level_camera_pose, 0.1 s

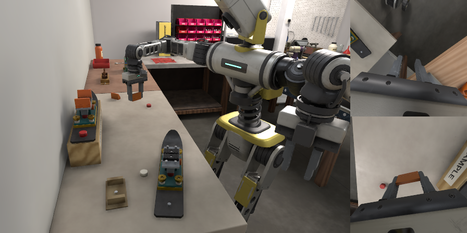R -174 398 1061, -1 100 0, -68 0 -73, 51. L 265 298 402, 1 100 1, 75 0 -66, 34. Base. Camera 514, 1 42 91, 100 -3 0
R456599515499600500432500427051 L566575350501600501575500434034 B500500500

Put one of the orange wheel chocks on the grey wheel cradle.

R463599502500600500459500409041
